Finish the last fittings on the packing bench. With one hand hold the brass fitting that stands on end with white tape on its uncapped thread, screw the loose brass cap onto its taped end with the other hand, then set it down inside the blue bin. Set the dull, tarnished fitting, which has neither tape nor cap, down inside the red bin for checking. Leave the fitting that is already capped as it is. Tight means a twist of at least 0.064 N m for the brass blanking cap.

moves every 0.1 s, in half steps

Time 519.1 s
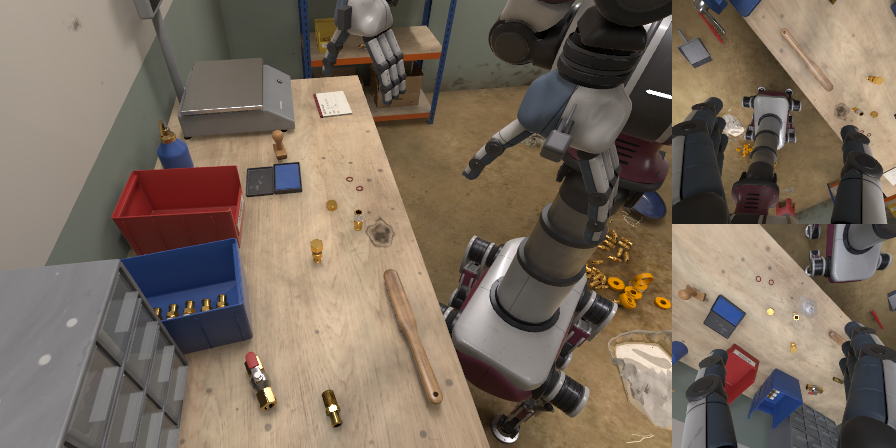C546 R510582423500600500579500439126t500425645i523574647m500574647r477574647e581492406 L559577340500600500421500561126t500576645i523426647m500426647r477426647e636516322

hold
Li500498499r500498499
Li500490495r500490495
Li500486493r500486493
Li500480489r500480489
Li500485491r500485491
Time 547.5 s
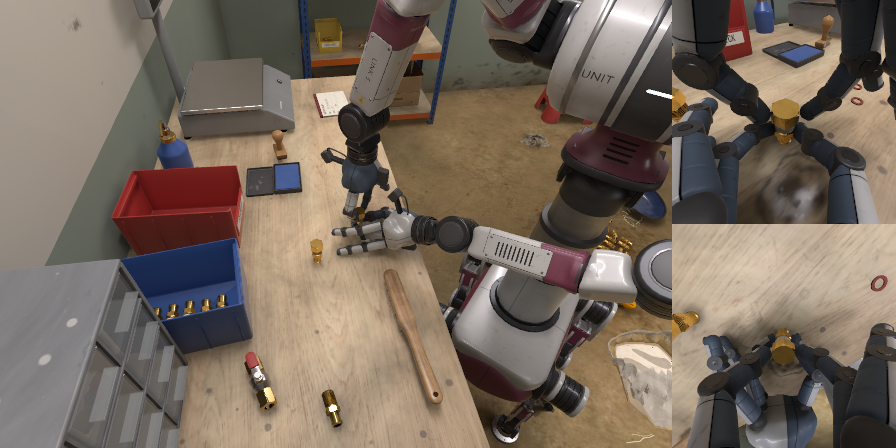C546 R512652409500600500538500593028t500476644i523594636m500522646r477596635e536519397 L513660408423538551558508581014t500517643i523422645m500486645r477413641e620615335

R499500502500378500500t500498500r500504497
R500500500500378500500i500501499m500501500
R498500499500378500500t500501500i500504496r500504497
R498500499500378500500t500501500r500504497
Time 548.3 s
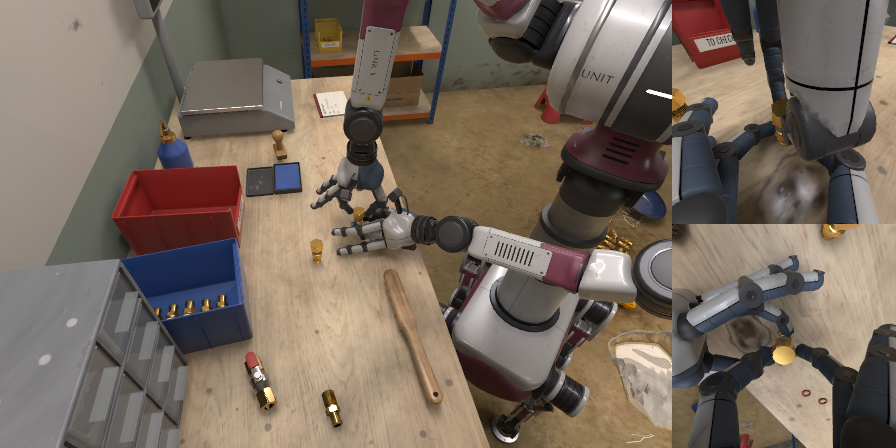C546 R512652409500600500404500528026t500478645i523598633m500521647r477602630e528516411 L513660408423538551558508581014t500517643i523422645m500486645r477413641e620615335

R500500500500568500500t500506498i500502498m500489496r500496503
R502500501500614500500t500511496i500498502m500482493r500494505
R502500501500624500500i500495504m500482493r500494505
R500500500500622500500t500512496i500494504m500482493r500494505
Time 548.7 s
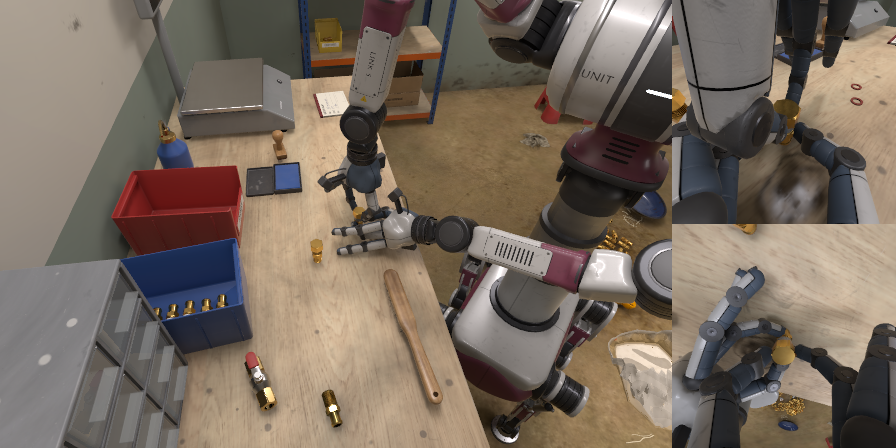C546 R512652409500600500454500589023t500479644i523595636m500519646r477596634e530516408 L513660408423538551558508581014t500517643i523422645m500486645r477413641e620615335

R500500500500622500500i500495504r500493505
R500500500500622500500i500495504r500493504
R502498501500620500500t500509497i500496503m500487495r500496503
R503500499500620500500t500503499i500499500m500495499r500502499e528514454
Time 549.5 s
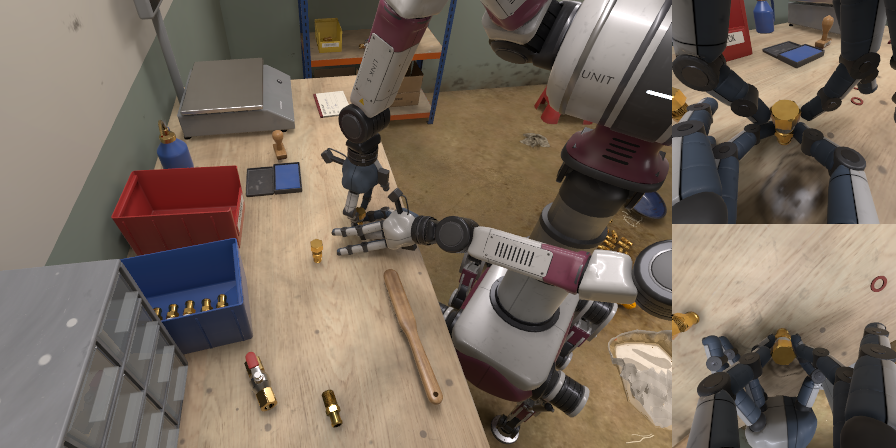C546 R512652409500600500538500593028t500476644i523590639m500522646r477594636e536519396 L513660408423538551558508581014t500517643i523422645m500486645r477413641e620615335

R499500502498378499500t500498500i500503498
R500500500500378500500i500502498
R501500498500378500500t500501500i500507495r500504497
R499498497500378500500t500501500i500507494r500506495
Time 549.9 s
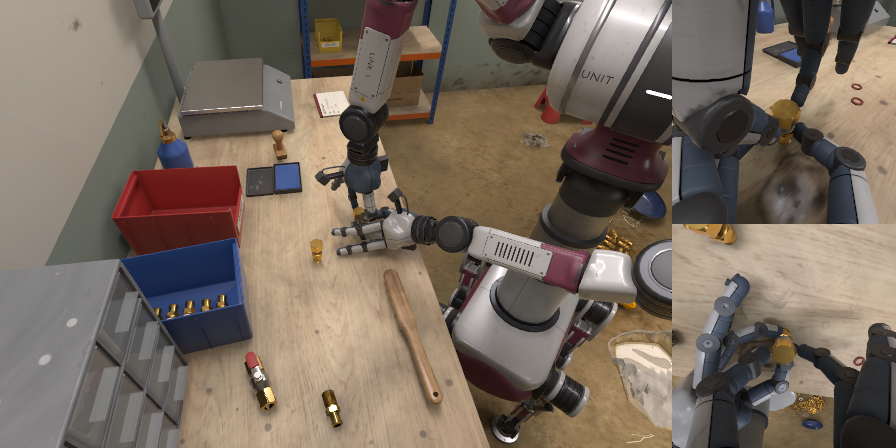C546 R512652409500600500450500587030t500475644i523594636m500522646r477596635e531517406 L513660408423538551558508581014t500517643i523422645m500486645r477413641e620615335

R498500499500380500500t500503500i500510492m500496500r500508494
R500500500500380500500t500504500
R500500500500396500500
R500500500500478500500t500501500m500497499
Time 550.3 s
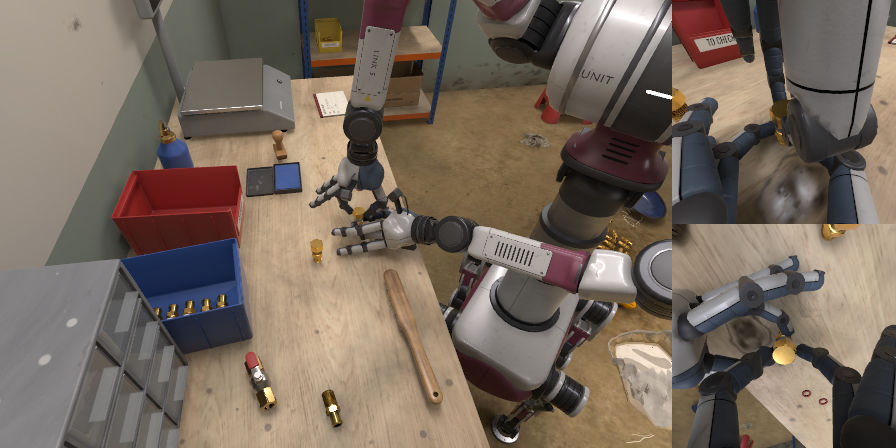C546 R512652409500600500404500529026t500477645i523602630m500521647r477603629e528516411 L513660408423538551558508581014t500517643i523422645m500486645r477413641e620615335

R500500500500568500500t500505498i500499501m500489496r500497503
R500500500500614500500t500510497i500495504m500482493r500494505
R502500501500622500500t500511496i500492507m500482493r500494505
R502500501500622500500t500512496m500482493r500494505
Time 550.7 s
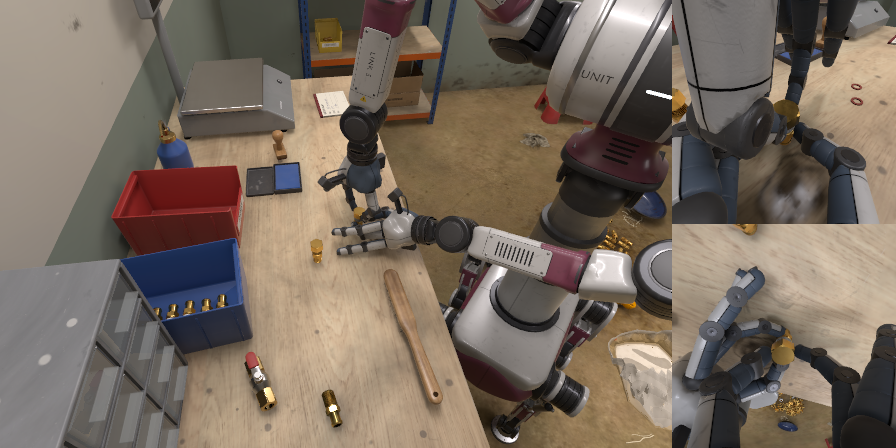C546 R512652409500600500453500588023t500478644i523597634m500518646r477597634e530516407 L513660408423538551558508581014t500517643i523422645m500486645r477413641e620615335

R500500500500622500500i500494505m500483494r500494505e516506468
R500500500500622500500i500493505r500494505
R500500500500622500500t500509497i500496503m500487495r500496503
R502500501500620500500t500503499i500501499m500495498r500501499
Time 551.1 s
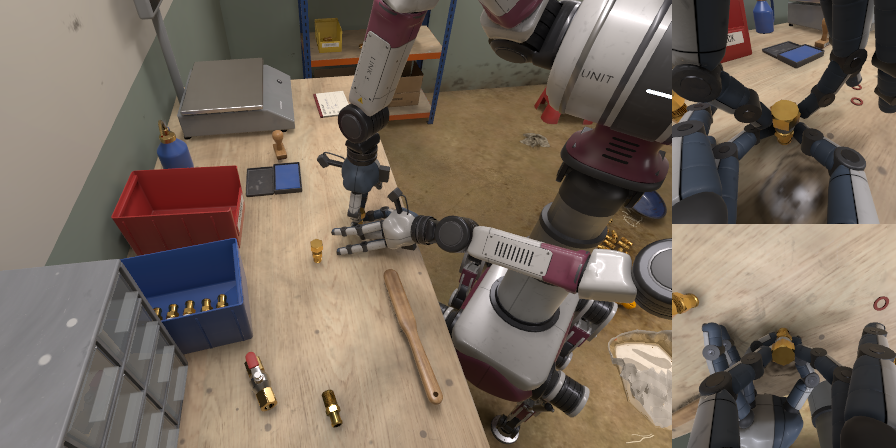C546 R512652409500600500541500591023t500478644i523589640m500518646r477592638e534518399 L513660408423538551558508581014t500517643i523422645m500486645r477413641e620615335

R500500500500612500500t500499500i500505496m500501500r500504497
R501500498500572500500t500498500m500502500
Rt500497500m500503500
hold
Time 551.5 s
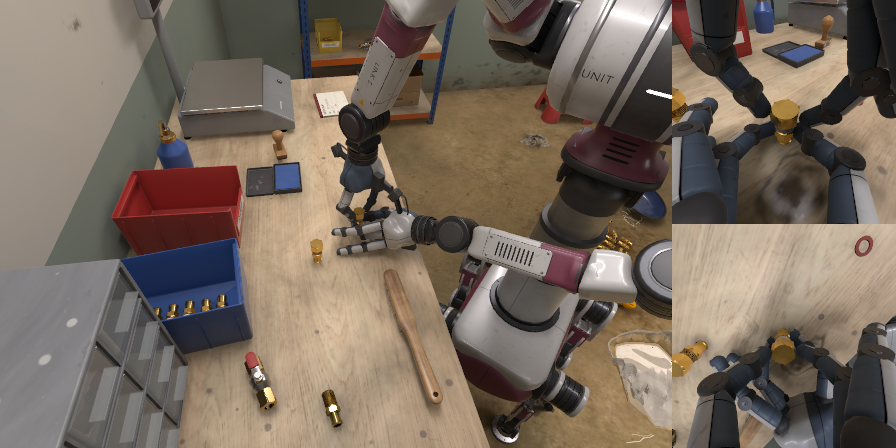C546 R512652409500600500575500566028t500476644i523590639m500521646r477596635e539521392 L513660408423538551558508581014t500517643i523422645m500486645r477413641e620615335

Rt500498500
Ri500508494m500502500r500502498
R499500502500474500500i500507495m500502500r500504496
R499500502500430500500t500499500m500502500r500505495
R500500500500398500500i500504496r500505496e476484544
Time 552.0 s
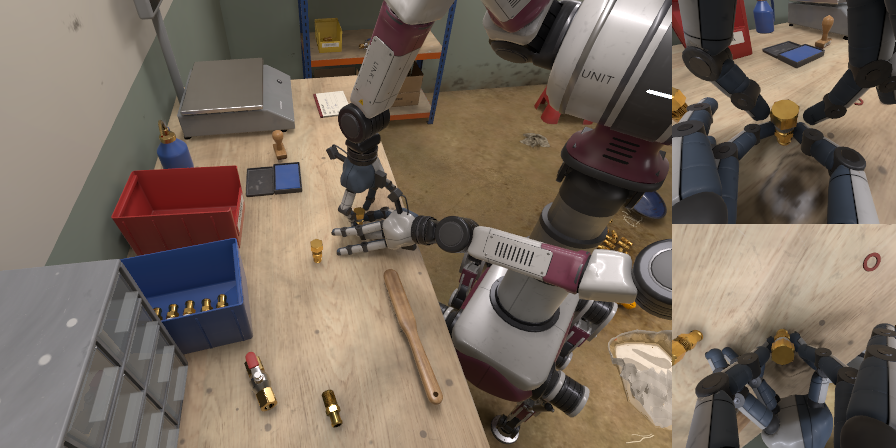C546 R512652409500600500565500576031t500475644i523596635m500523646r477598633e537520394 L513660408423538551558508581014t500517643i523422645m500486645r477413641e620615335

R500500500500386500500i500504496r500504497
R499500502500384500500t500501500i500506495m500497500
R500498500500384500500t500505499i500505496m500491498r500498502
R500500500500384500500t500504501i500506495m500496501r500500499
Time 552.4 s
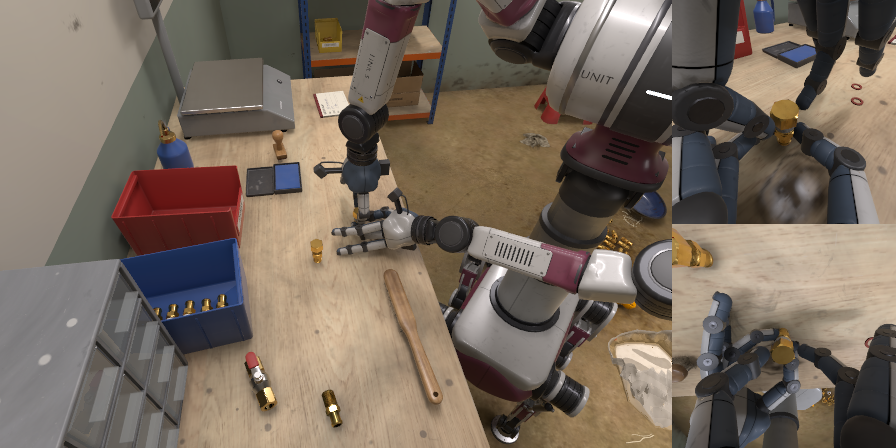C546 R512652409500600500487500599031t500474644i523598633m500523646r477603629e532517404 L513660408423538551558508581014t500517643i523422645m500486645r477413641e620615335

R500500500500384500500m500497501
R498500499500436500500t500500501m500499500r500501499
R500500500500526500500t500504498i500499501m500490496r500501499
R500500500500592500500t500509496i500495504m500483493r500498502
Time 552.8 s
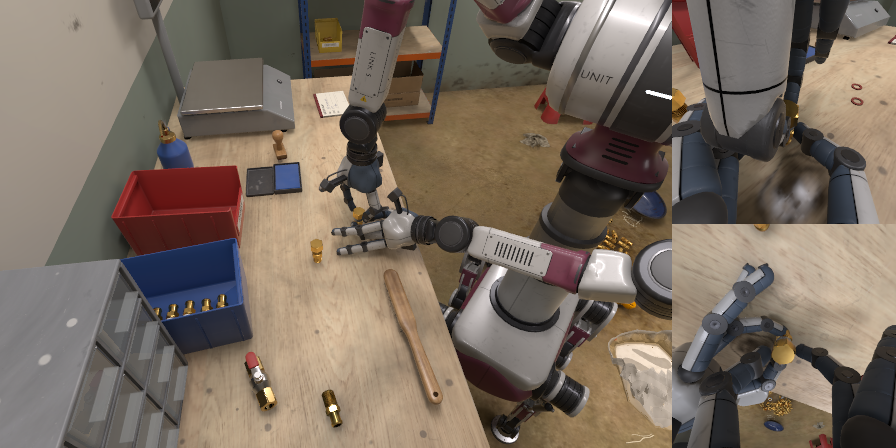C546 R512652409500600500441500581025t500477645i523602630m500520646r477599632e530517407 L513660408423538551558508581014t500517643i523422645m500486645r477413641e620615335

R501500498500616500500t500510496i500492507r500495504
R501500498500618500500t500511496m500484494r500493505
R500500500500616500500i500494505r500493505e523510458
R500500500500614500500t500505498i500499501m500491497r500499501
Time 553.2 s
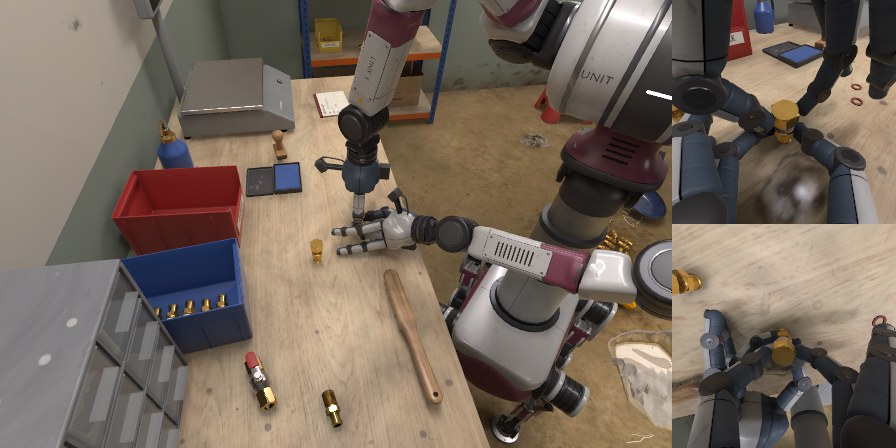C546 R512653409500600500522500598023t500478644i523594636m500518646r477592637e534519399 L513660408423538551558508581014t500517643i523422645m500486645r477413641e620615335

R500498500500614500500t500499500i500503497m500499500r500504497
R501498498500590500500t500498500m500501500r500505496
R501500498500546500500t500497500m500503500
Ri500504497
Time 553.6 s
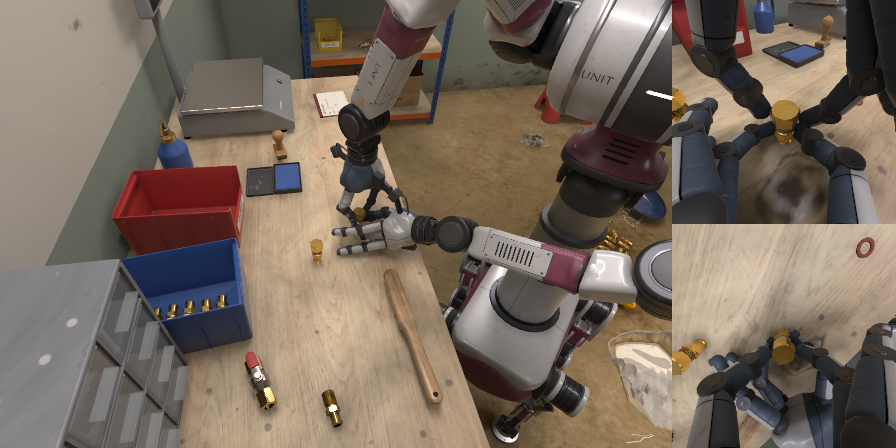C546 R512652409500600500575500566027t500476644i523593637m500521646r477594637e539521392 L513660408423538551558508581014t500517643i523422645m500486645r477413641e620615335

R499500502
Rm500502500r500505496
R502500501502492501500i500504496m500502500r500504497
R502500501502456501500i500504496m500502500r500504497
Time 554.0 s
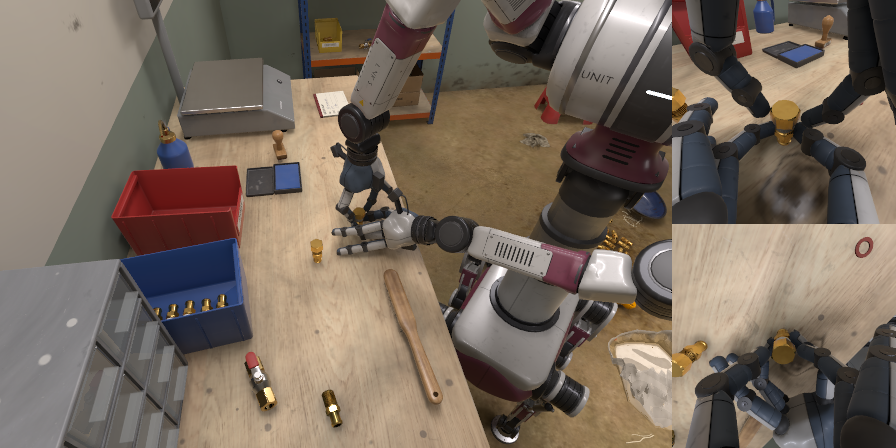C546 R512652409500600500574500568031t500475644i523597634m500523646r477595636e539521392 L513660408423538551558508581014t500517643i523422645m500486645r477413641e620615335

R499500502500418500500t500499501r500504497e478486536
R499500502498398499500i500507494m500501501r500504496
R500500500500394500500r500504496
R501500498500394500500m500501500r500504496
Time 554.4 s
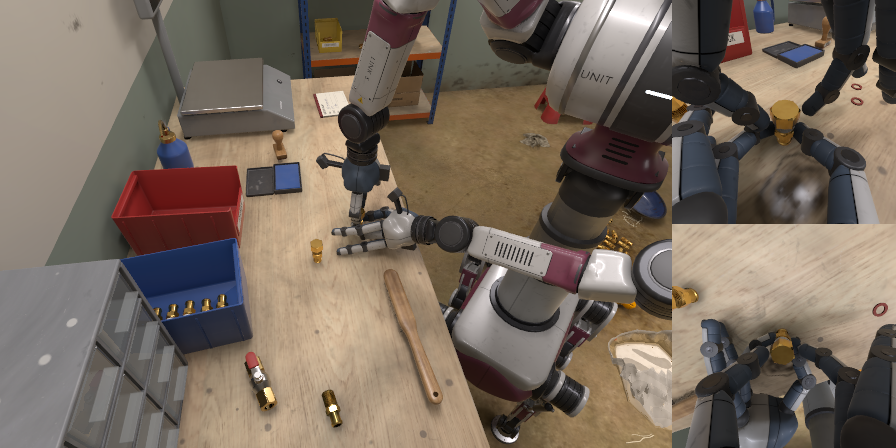C546 R512652409500600500515500599033t500474645i523601631m500524647r477597634e534518400 L513660408423538551558508581014t500517643i523422645m500486645r477413641e620615335

R500500500500394500500i500502498r500504497
R498500499500396500500
R498500499500396500500
R500500500500396500500r500503497
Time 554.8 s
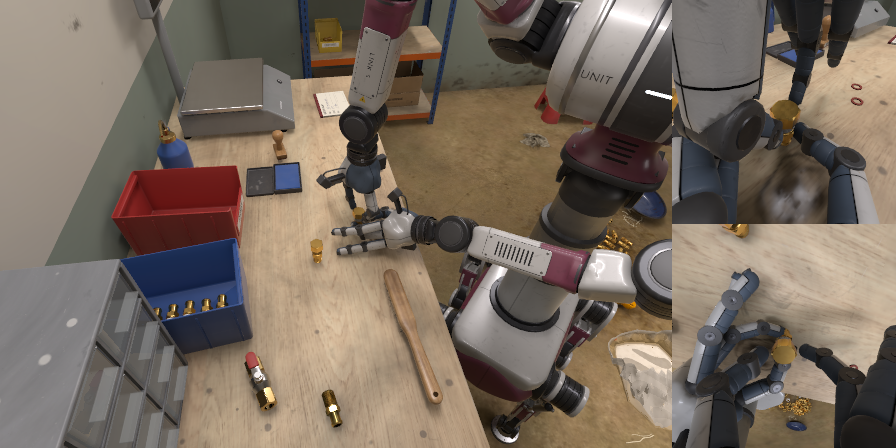C546 R512652409500600500449500586034t500473645i523602629m500525646r477600632e530517407 L513660408423538551558508581014t500517643i523422645m500486645r477413641e620615335

R500500500500402500500
R500500500500438500500t500504499i500499501m500494499r500501499
R500498500500478500500t500504500i500501500m500497500r500501499
Rt500505500m500496500r500501499
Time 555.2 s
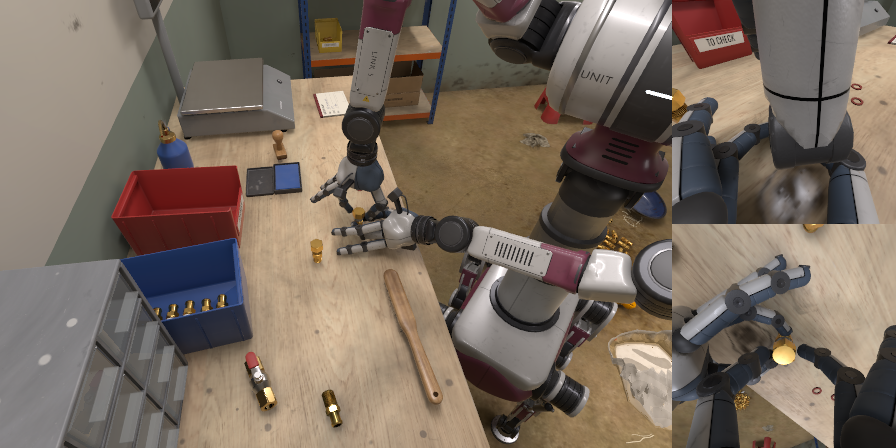C546 R512652409500600500411500545029t500475645i523602629m500522646r477602630e529516410 L513660408423538551558508581014t500517643i523422645m500486645r477413641e620615335

Rt500504500m500497501
Rm500496499
Rt500508497i500498502m500488496r500496504
Rt500513495i500495505m500480492r500494505
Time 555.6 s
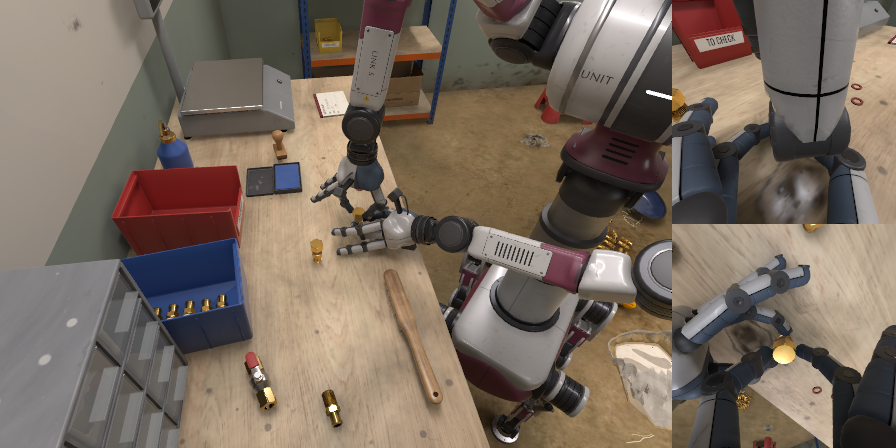C546 R512652409500600500411500545025t500478645i523602630m500520646r477602629e529516410 L513660408423538551558508581014t500517643i523422645m500486645r477413641e620615335

R500500500500506500500t500514495i500492507m500479492r500494505
R500500500500542500500t500514495i500493506m500479492r500494505
R500500500500580500500i500494505r500494505
R500500500500598500500i500494504r500493505
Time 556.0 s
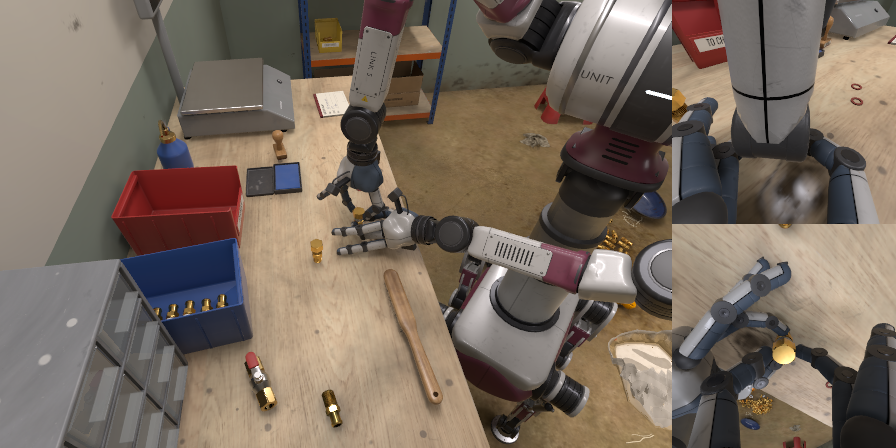C546 R512652409500600500428500570022t500479644i523594636m500519646r477595636e530516408 L513660408423538551558508581014t500517643i523422645m500486645r477413641e620615335

R500500500500600500500r500494504
R502500501500602500500
R502500501500594500500t500514495i500495503r500495503
R500500500500560500500
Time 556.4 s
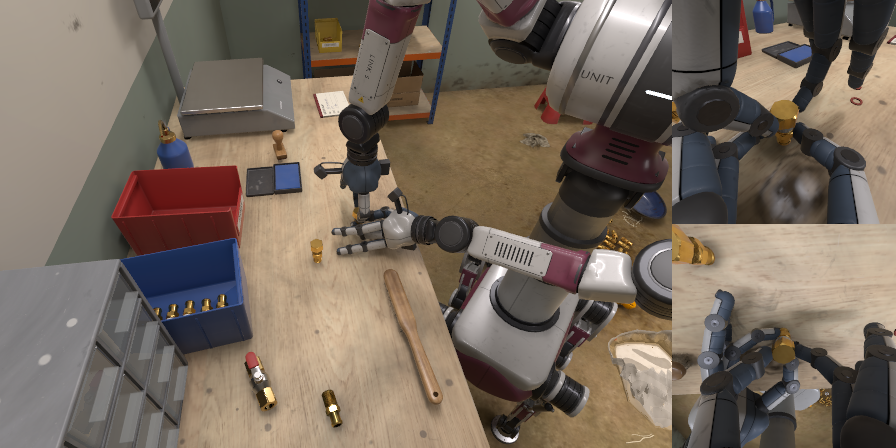C546 R512652409500600500493500600022t500479644i523589640m500519646r477589640e533518402 L513660408423538551558508581014t500516643i523422645m500485645r477413641e620615335

Ri500495503r500495503
R500500500500504500500 Lm500542472r500498499
hold
R502500501i500498501r500498501
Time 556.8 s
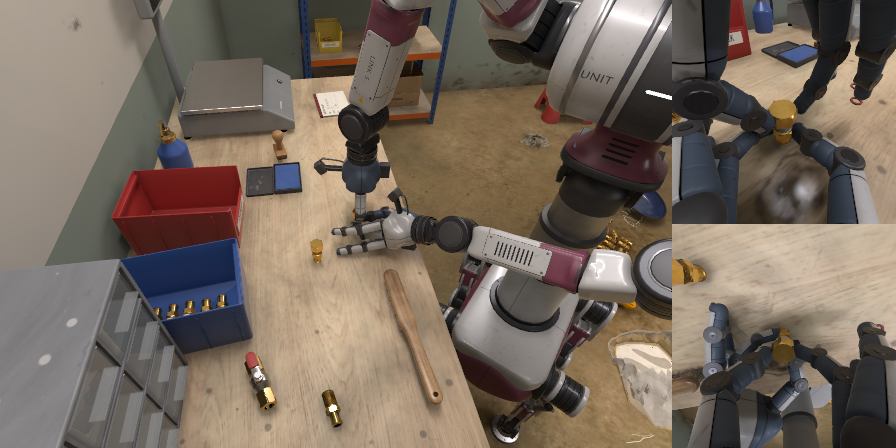C546 R512652409500600500503500600022t500479644i523584642m500519646r477584643e534518401 L513660408423538552558508581014t500515642i523422645m500484646r477412641e620614335

Lt500487495m500524489r500499500
Rt500513496i500498501m500481493r500498501 Lt500499500m500501500r500501501
Lt500502500m500499500
Ri500498501m500482493r500498501 Lt500503500m500498499
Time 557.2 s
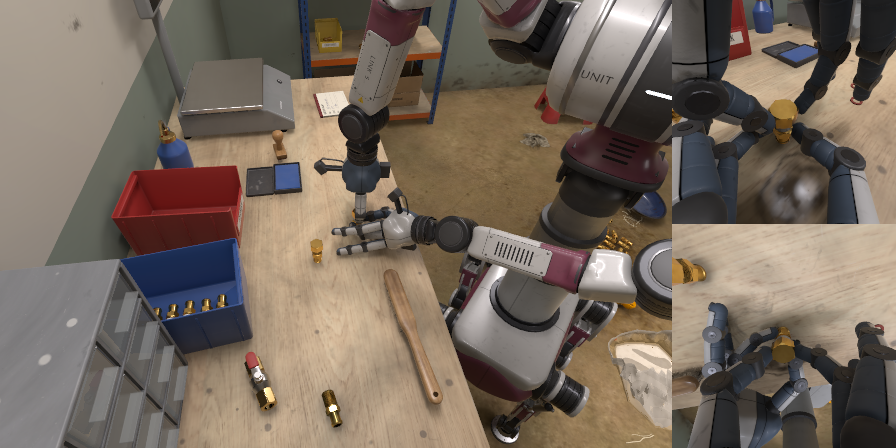C546 R512652409500600500502500600022t500479644i523583643m500518646r477583643e534518401 L513660408423538551558508581018t500517643i523422645m500482647r477413641e620615335

Lt500503500m500498499
Lt500509501i500493497m500491500r500496497
Ri500499500r500499500 Lt500518502i500486493m500485500r500492494
Li500486492m500488500r500489491
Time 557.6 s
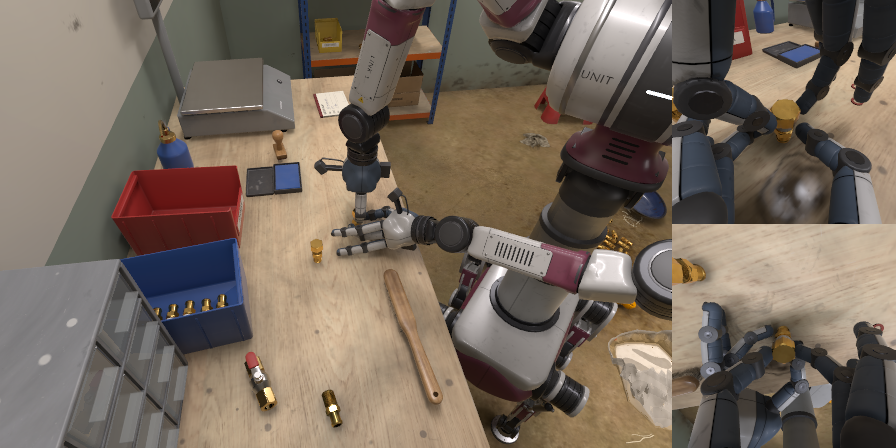C546 R512652409500600500503500600022t500479645i523581644m500519646r477581644e534518401 L513660408423538551558508581033t500525643i523416642m500474647r477410639e620615335

Rt500512496i500498500r500499500 Lt500510501i500484489r500490492
Ri500497501r500497501 Li500490492r500491493
Li500491493
Li500495496
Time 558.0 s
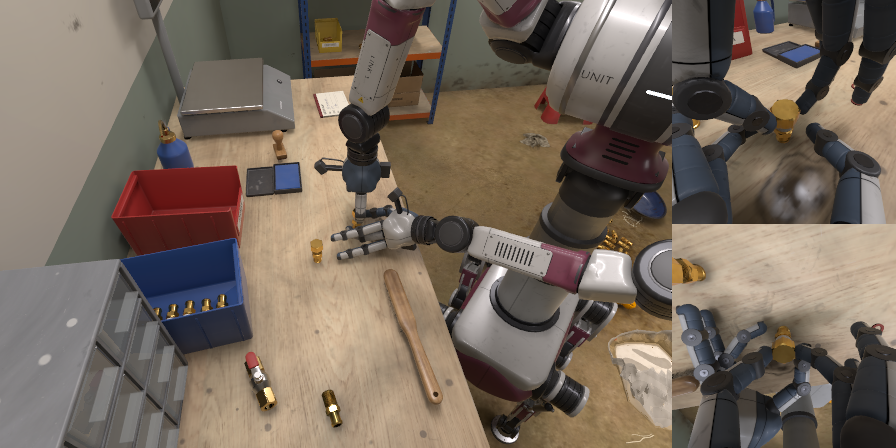C546 R512652409500600500503500600022t500479645i523578645m500519646r477578645e534518401 L513660408423538551558508581049t500534644i523401632m500467647r477398630e620615335

Lr500499499
Li500499499
R498476499500504500500 L514494492
R493436496500512500500 L537482475
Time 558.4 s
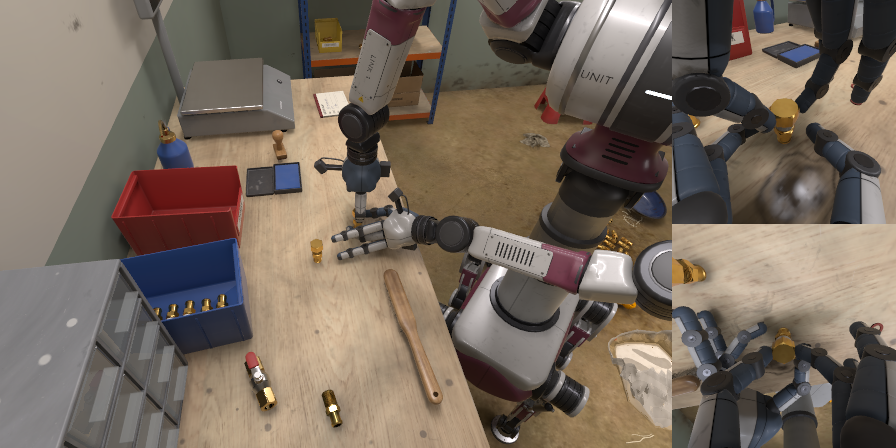C546 R512652409500600500503500600022t500479645i523578645m500519646r477578645e536517399 L513660408423538551558508581050t500534644i523398630m500467647r477399630e621615333

R490418490500528500500 L548466463i500498498r500498498
R486436483500550500500 L543448464
R477458483500564500500 L526440473
R473466483500570500500 L514434478
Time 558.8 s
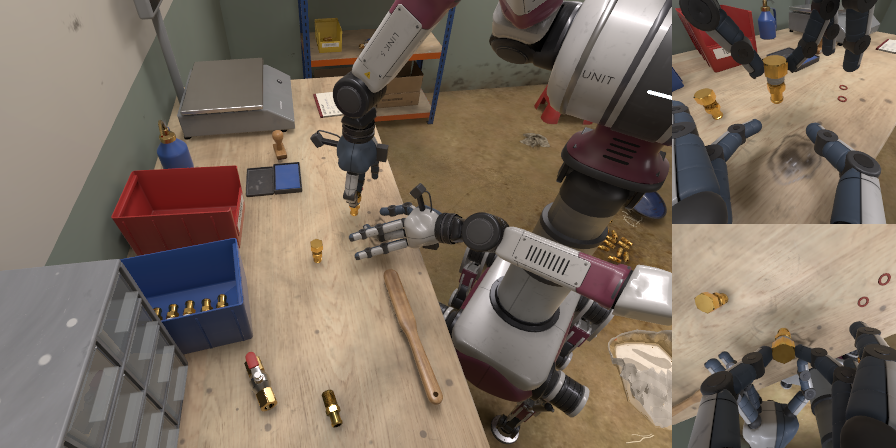C546 R509637406500600500536500593022t500479645i523578645m500519646r477578645e552514389 L522650401423538551558508581050t500534644i523399631m500467647r477399631e627611321

R475466479500570500500 L513428477
R476466477500570500500e527516472 L513424477e504452463
R475466479500570500500e516502488 L512426479e505452466
R474466481500570500500e508492502 L511428481e505446466
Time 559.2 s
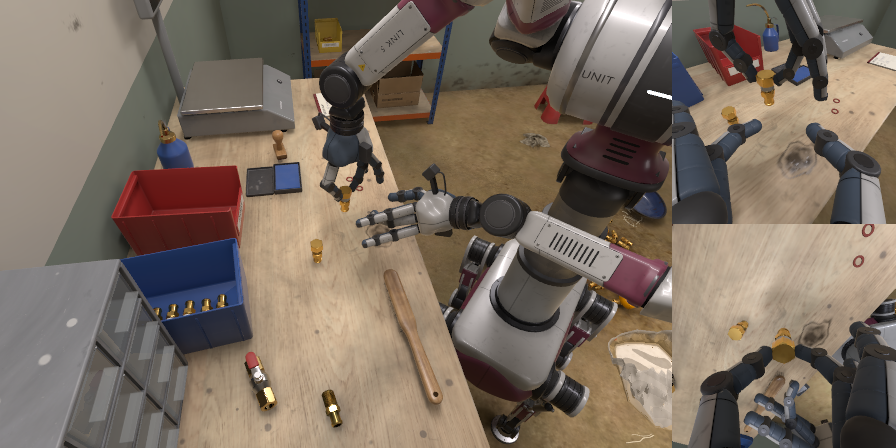C546 R504631402500600500573500568022t500479645i523578645m500519646r477578645e558517383 L525637396423538551558508581050t500534644i523399631m500467647r477399631e628601313

R474466481500570500500e506492506 L512428479e504440468
R475466479500570500500e504492505 L513428477
R475466479500572500500e502492505 L513428477
R472468480500572500500e502496501 L511428481
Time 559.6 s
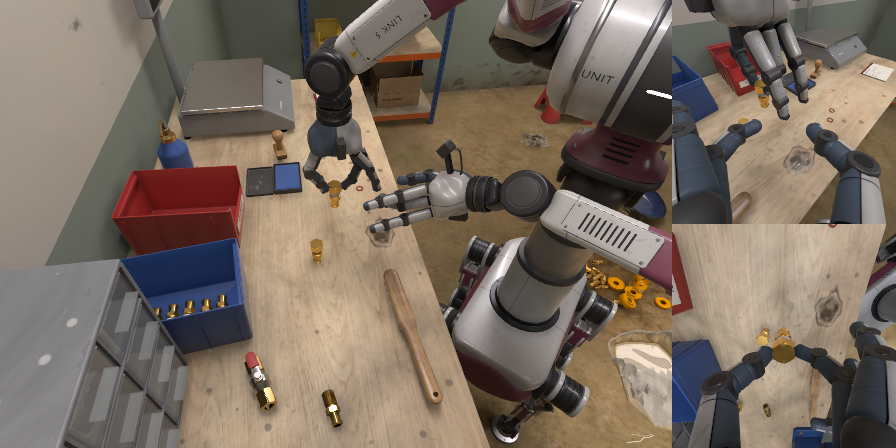C546 R498622397500600500599500517022t500479645i523578645m500519646r477578645e559515384 L528619391423538551558508581050t500534644i523399631m500467647r477399631e630588307

R472474480500570500500e502508492 L512428479
R472478476500570500500e498508495 L512428479
R472480476500570500500e497512494 L513428477
R473484478500570500500e497520485 L512428479
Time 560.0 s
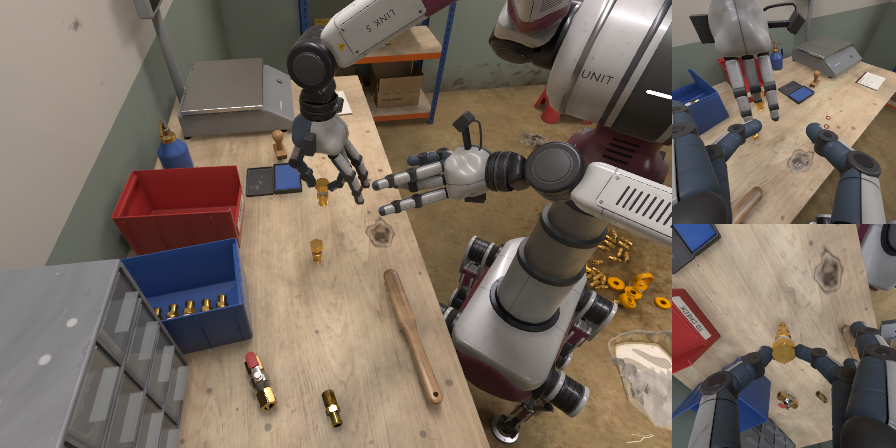C546 R492617392500600500594500466022t500479645i523578645m500519646r477578645e559517382 L530604387423538551558508581050t500534644i523399631m500467647r477399631e632573302

R472490480499570502500 L511434481
R471492477499570502500e491520488 L509446484
R471496477500570500500e486514497 L506464490
R470498476500570500500e483520493
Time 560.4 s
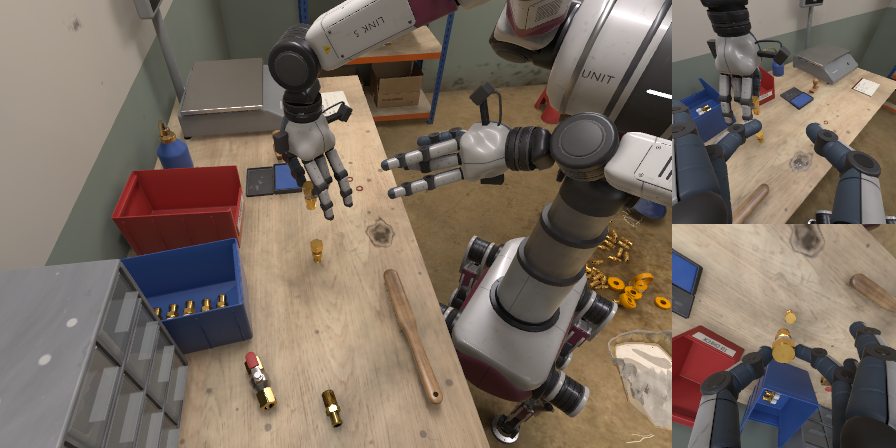C546 R486616388500600500565500424022t500479645i523578645m500519646r477578645e557522379 L532592383423538551558508581050t500534644i523399631m500467647r477399631e636560300

R470498476500570500500 L500496500
R471500475500570500500
R471502475499572502500
R471502475499570502500
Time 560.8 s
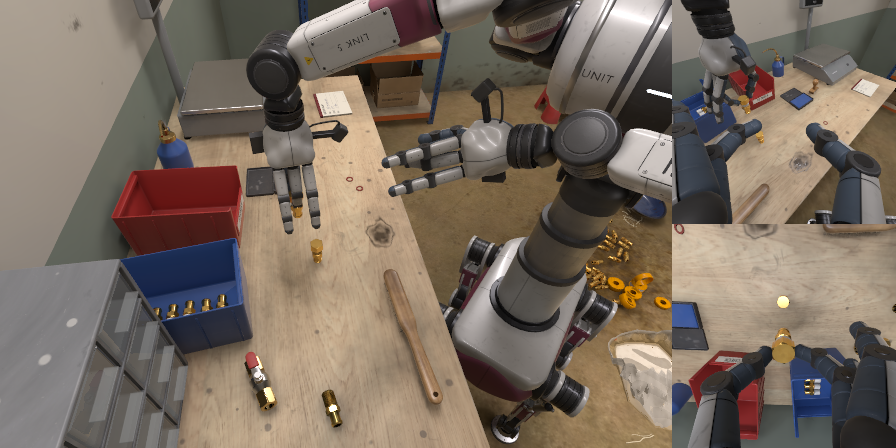C546 R481616383500600501525500403022t500479645i523578645m500519646r477578645e554529376 L532592383423538551558508581050t500534644i523399631m500467647r477399631e636560300

R468500475500570500500
R468500475500570500500
R470502476499570502500
R470502476499570502500
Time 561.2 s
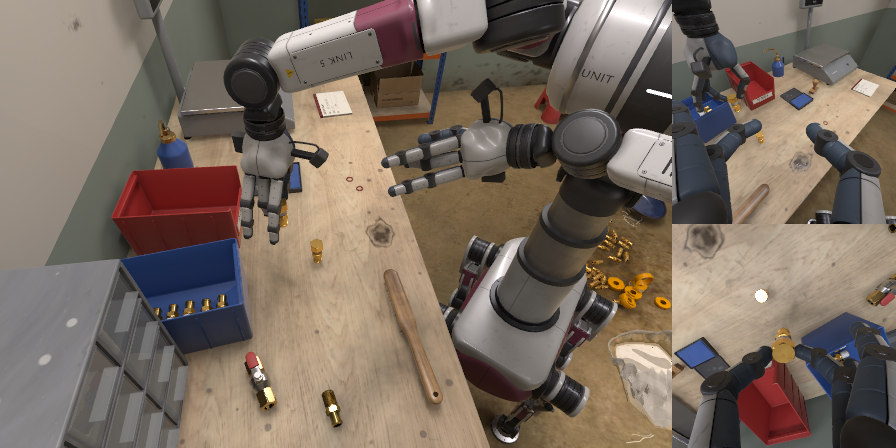C546 R473616377500600501467501405022t500479645i523578645m500519646r477578645e550536374 L532592383423538551558508581050t500534644i523399631m500467647r477399631e636560300

R471500475499570502500
R470500476500570500500
R471502475498570499500
R470502476497570501500
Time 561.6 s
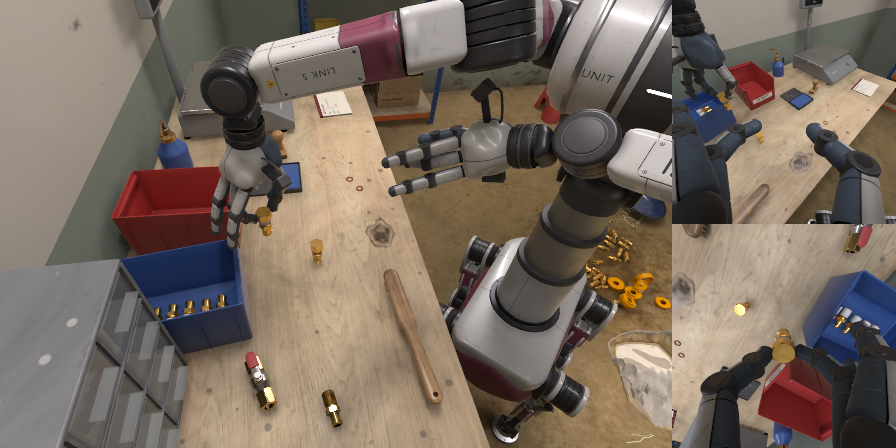C546 R467616372501600500425501434022t500479645i523578645m500519646r477578645e545543375 L532592383423538551558508581050t500534644i523399631m500467647r477399631e636560300

R477500480499556502500
R487500490500528500500
hold
R500498500499500502500
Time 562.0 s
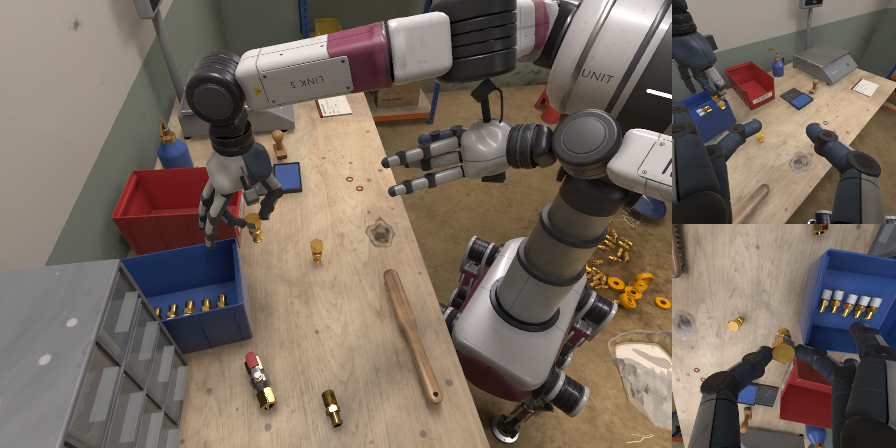C546 R464617369501600500411501455022t500479645i523578645m500519646r477578645e542546375 L532592383423538551558508581050t500534644i523399631m500467647r477399631e636560300

hold
hold
hold
hold
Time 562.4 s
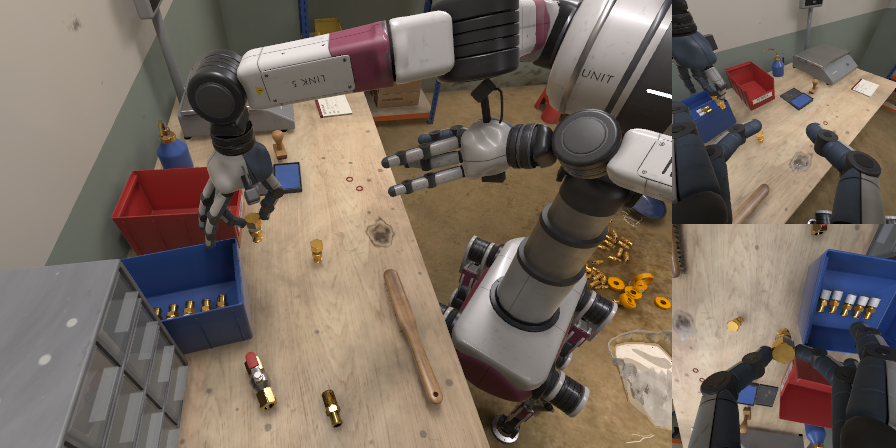C546 R464616369500600500411500455022t500479645i523578645m500519646r477578645e542546375 L532592383423538551558508581050t500534644i523399631m500467647r477399631e636560300

L500502500
Re500496504 L500506500e499494502
R500498500 L500512500e498492503
Rm500483494e501506503 L500516500e499496502
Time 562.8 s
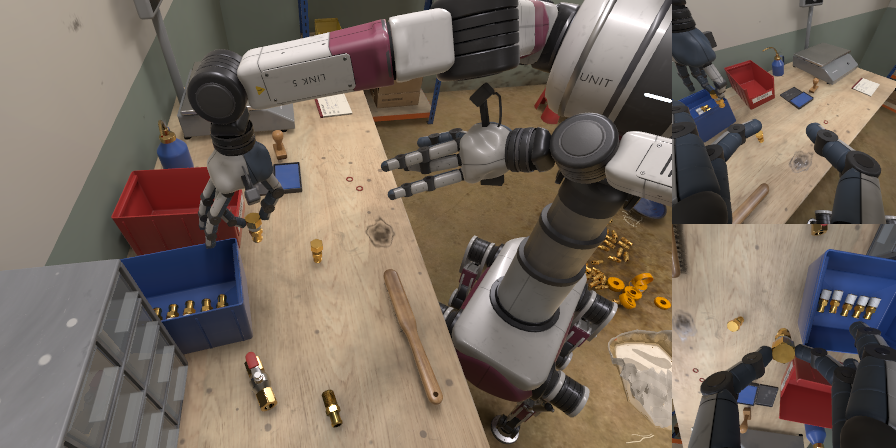C546 R464616369500600500411500455022t500479645i523578645m500519646r477578645e542545376 L532594383423538551558508581050t500534644i523399631m500467647r477399631e636559300

Re502510501 L500518500e499502502
Re502512501 L500524500e499508502
Re502514501 L500526500e497514501
R502498501e503516499 L500530500e498520499
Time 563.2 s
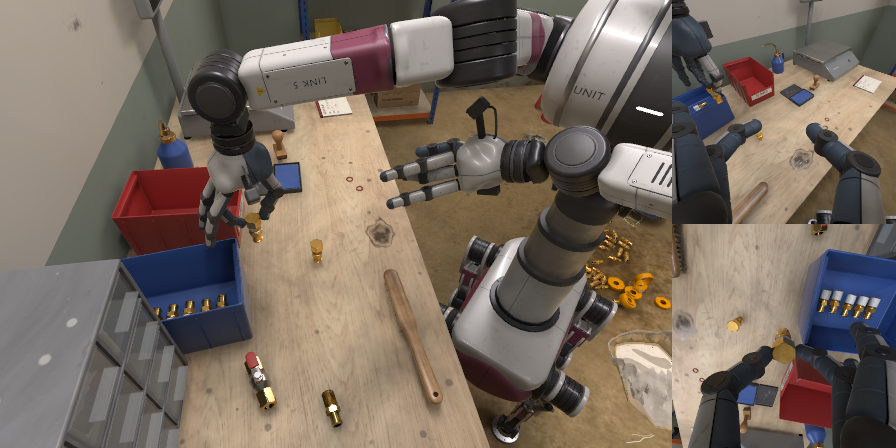C546 R464616369500600500411500455022t500479645i523578645m500519646r477578645e542548376 L532599383423538551558508581050t500534644i523399631m500467647r477399631e635561301

R500496500e503516499 L500534500e497524498
R500496500e501518498 L500536500e495528497
Re501518498 L500540500e496532495
Re501518498 L499542497e494536494
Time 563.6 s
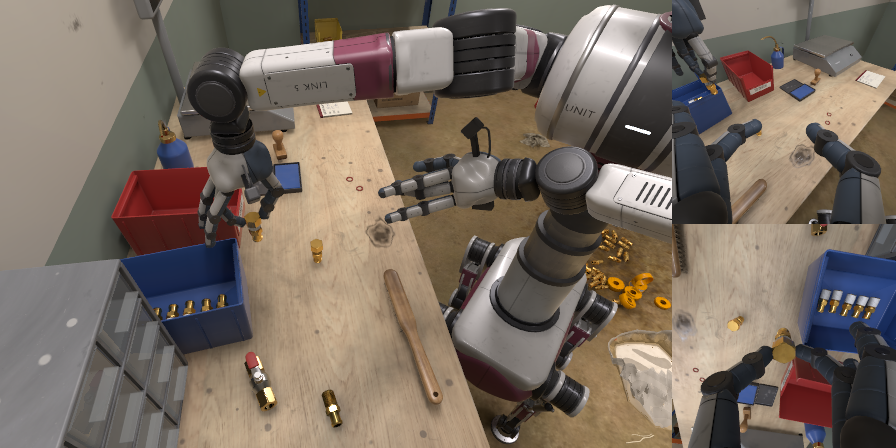C546 R464616369500600500411500455022t500479645i523578645m500519646r477578645e543552375 L532607383423538551558508581050t500534644i523399631m500467647r477399631e634567300

R500498500e502520497 L499544497e492538493
Re500520496 L500546500503500499500e490542492
Re501518494 L500542500e489540491
Re499520493 L500542500e488540489
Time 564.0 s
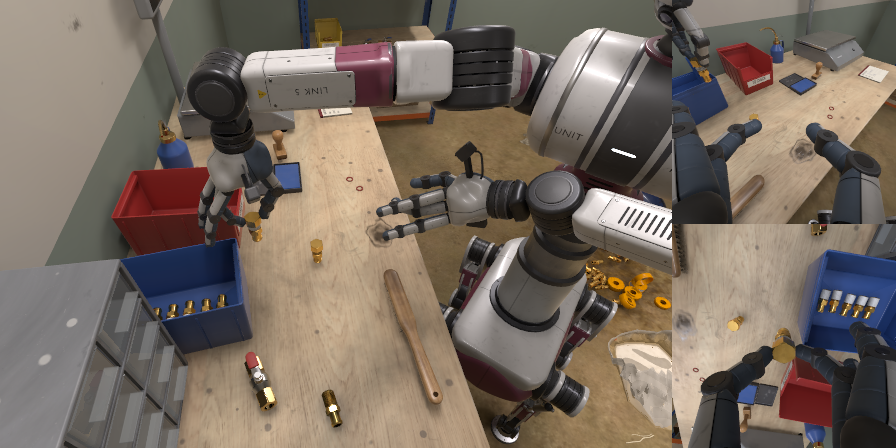C546 R464616369500600500411500455022t500479645i523578645m500519646r477578645e543556374 L532616383423537552558507581050t500534644i523399631m500467647r477399631e632576298

Re500524491 L500544500e486544488
R500498500e500522488 L498542499e484542487
Re501522487 L500542500e483544486
Re499524486 L500542500e482544483
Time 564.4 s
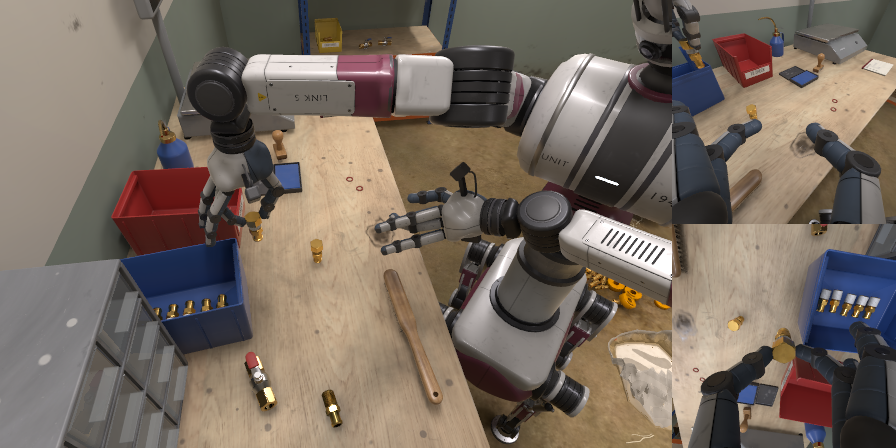C546 R464616369500600500411499455022t500479645i523578645m500519646r477578645e544561372 L532626383423537551558507581050t500534644i523399631m500467647r477399631e629585295

Re497526485 L500542500e480544482
Re498526483 L500540500e477542483
Re496526482 L500538500e477540483
R500500500e495526484 L500534500e477538483
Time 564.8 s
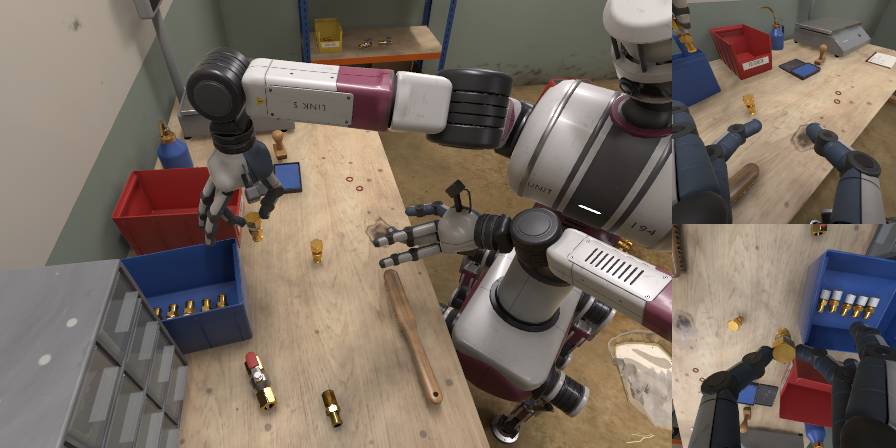C546 R464616369500600500411499455022t500479645i523578645m500519646r477578645e543566368 L532635383423537552558507581050t500534644i523399631m500467647r477399631e625594291

Re495522484 L500530500e479532484
R500502500e496520486 L502528501e482526488
Re495516488 L501524503e484522491
Re496514491 L501520503e486516492
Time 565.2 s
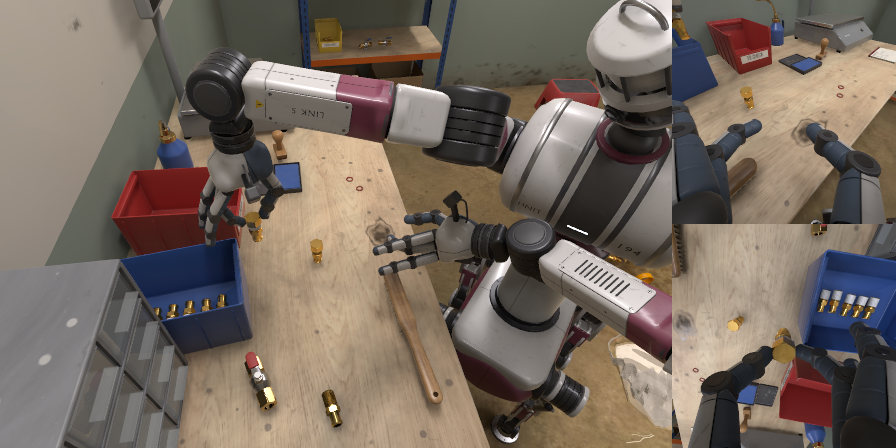C546 R464616369499600500411499455022t500479645i523578645m500519646r477578645e543570365 L532640383423537551558507581050t500534644i523399631m500467647r477399631e621600289

R500504500 L502518501e488512493
R499506497501500498500 L500514500e490506497
L500508500497500501500e494500499
L501502503e497496501
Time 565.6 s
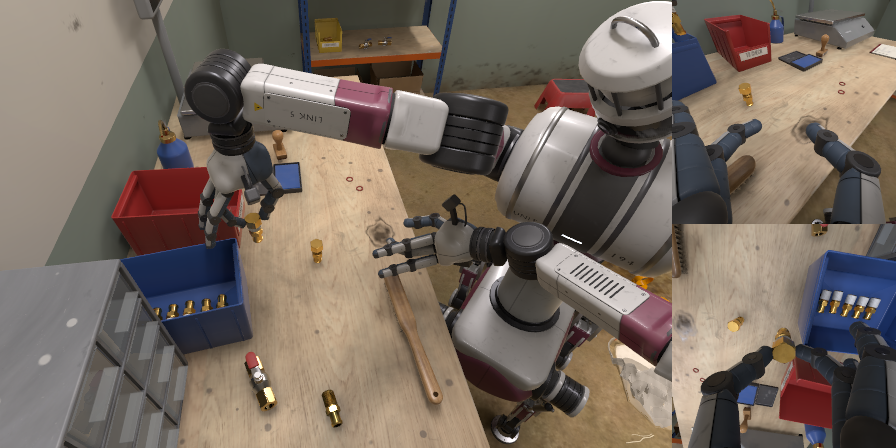C546 R464616369500600500411500455022t500479645i523578645m500519646r477578645e542573364 L532642383423538551558508581050t500534644i523399631m500467647r477399631e619601288

Le499496502
R498502499
hold
hold
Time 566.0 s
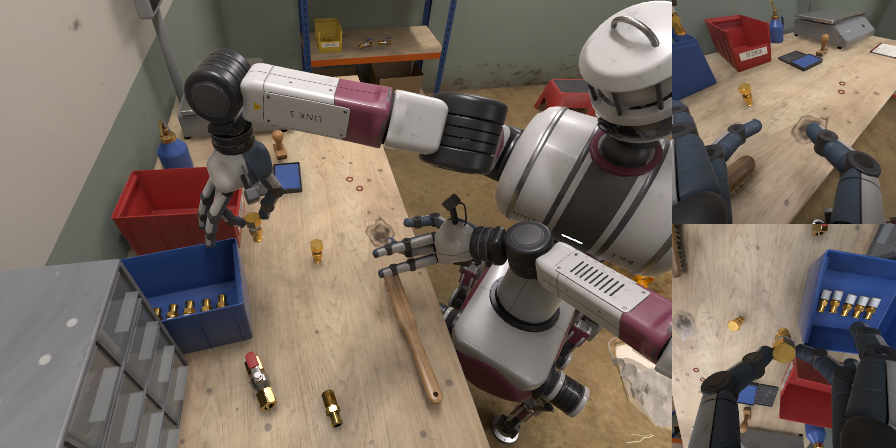C546 R464616369500600500411500455022t500479645i523578645m500519646r477578645e542573364 L532642383423538551558508581050t500534644i523399631m500467647r477399631e618601288

R466504490
R430506482
R411512478
R416516478
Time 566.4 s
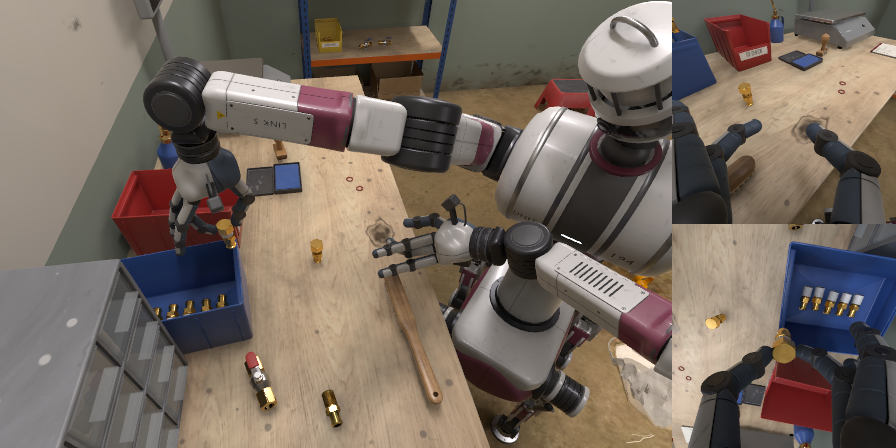C546 R450618366501600501411501455022t500479645i523578645m500519646r477578645e529576369 L532642383423538551558508581050t500534644i523399631m500467647r477399631e618601288

R427530480
R436550483
R444568485 L500502500
R456576489
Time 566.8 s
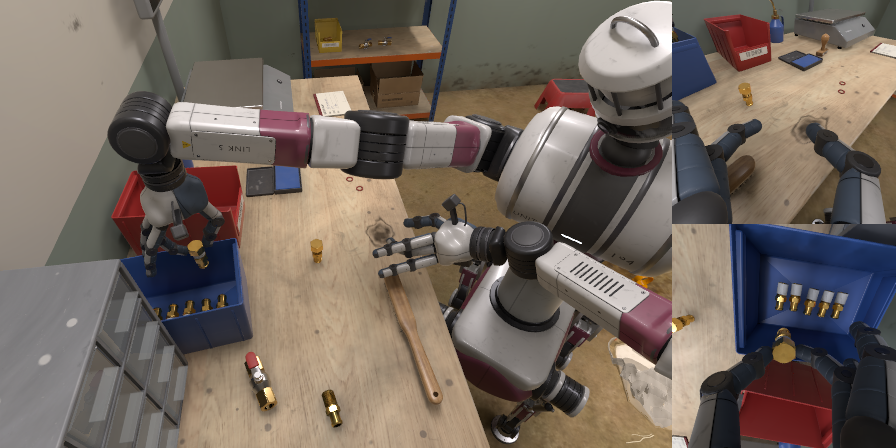C546 R437629362501600501411501455022t500479645i523578645m500519646r477578645e514585377 L532642383423538551558508581050t500534644i523399631m500467647r477399631e618601288

R470578492
R481576494
R489566496
R494556499
